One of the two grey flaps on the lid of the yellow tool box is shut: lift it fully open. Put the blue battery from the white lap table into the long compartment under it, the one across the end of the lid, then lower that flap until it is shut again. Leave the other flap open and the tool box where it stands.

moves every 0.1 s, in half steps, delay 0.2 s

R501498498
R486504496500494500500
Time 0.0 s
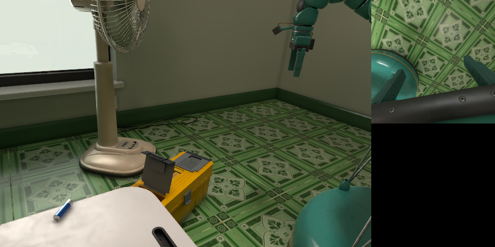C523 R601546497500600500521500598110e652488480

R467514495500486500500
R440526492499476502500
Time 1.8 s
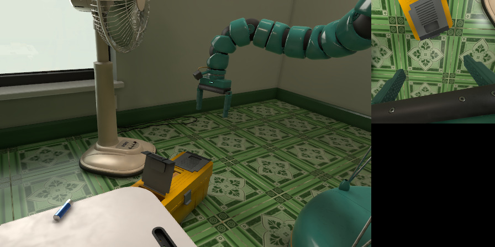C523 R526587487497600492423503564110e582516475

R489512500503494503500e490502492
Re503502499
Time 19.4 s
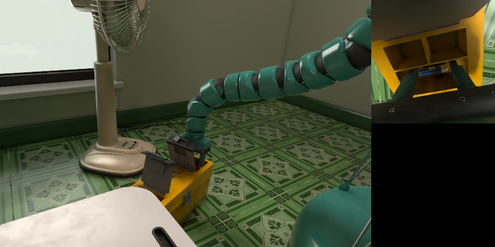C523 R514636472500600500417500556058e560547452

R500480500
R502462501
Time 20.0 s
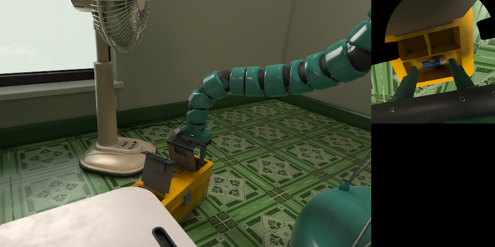C523 R514628472500600500417500556058e564545456

R518394525508500492500
R506396511510500491500
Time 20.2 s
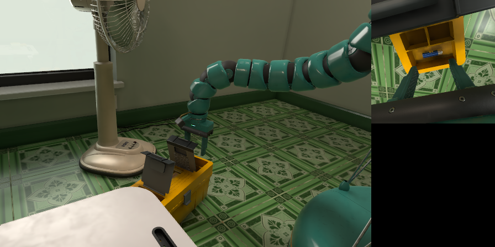C523 R515619473501600503417499555058e567541459

R486406481510502491500
R466418453510502491500
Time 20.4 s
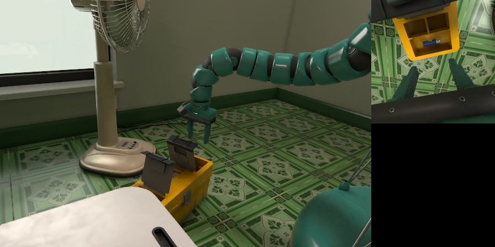C523 R517608476503600506417499555058e569536463

R453434432510500491500
R449452424510500491500
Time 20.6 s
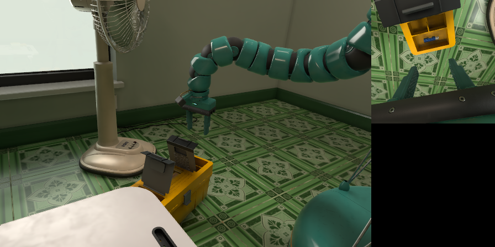C523 R515596473506599511417499556058e567531463

R446474421510500491500
R455498431508500490500
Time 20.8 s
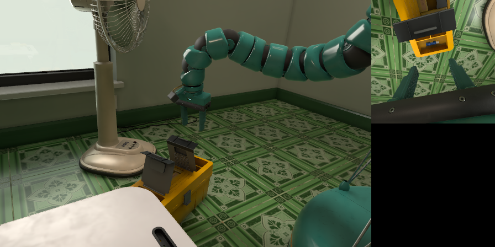C523 R511591468508599514417499555058e560528458

R479522463
R499536497
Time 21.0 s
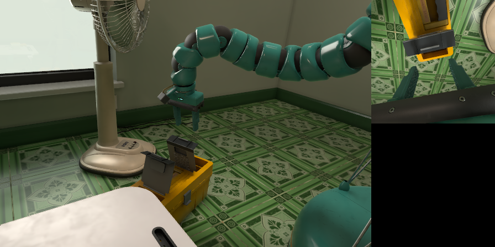C523 R504588458512598518417500555058e553526450

R506536511
R506530507
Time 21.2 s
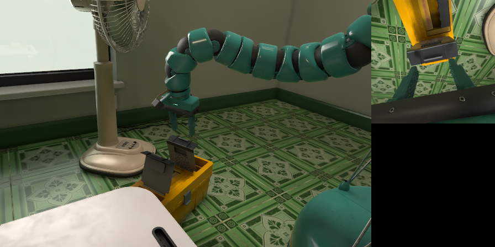C523 R503592455514597520417501556058e548527443

R503522503501500503500
R502514501
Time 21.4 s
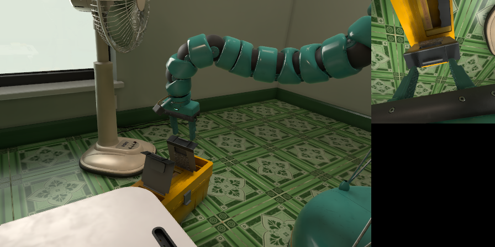C523 R504596457514597519417501556058e549529443

R502504501
Re501480498
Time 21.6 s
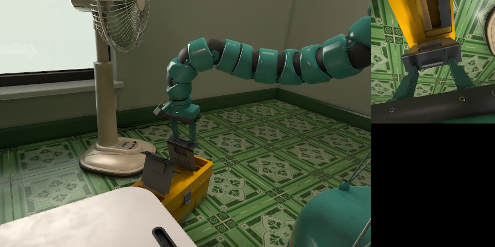C523 R504598457513597520417500556058e549531443

hold
hold
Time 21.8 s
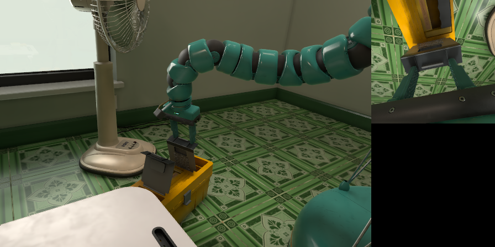C523 R504598457513597520417500556058e550531443

R501500498
R500500500500500500478
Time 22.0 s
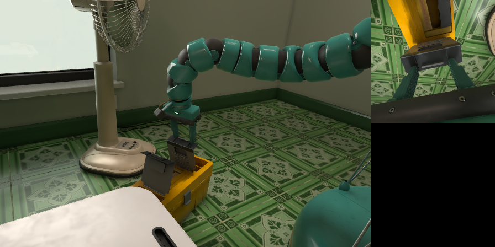C523 R504598457513597520417500556058e550528442

hold
hold
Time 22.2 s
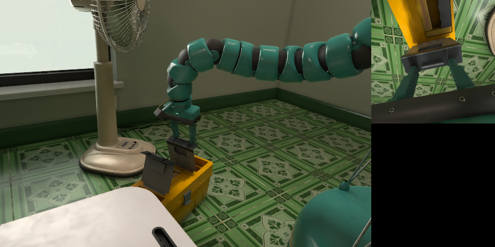C523 R504598457513597520417500556058e550529442

R503498499
hold
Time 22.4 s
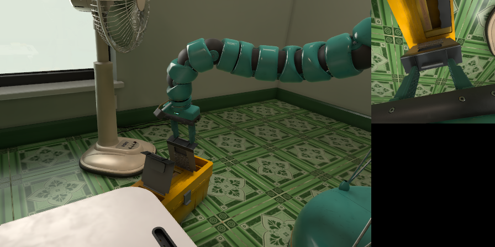C523 R504598457513597519417500556043e550529442

hold
R503498503
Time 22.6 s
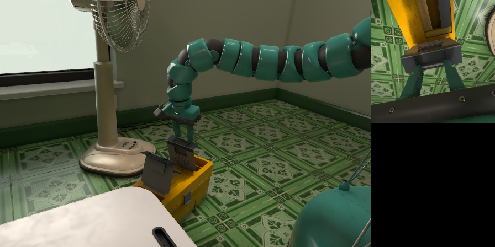C523 R504598457513597519417500556039e550529442

R512498514497500503500
R521500528493500506500
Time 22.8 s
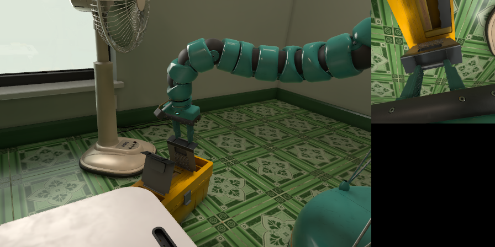C523 R504598457513597519417500556039e550529442

R529506540489500506500
R533512546486500507500
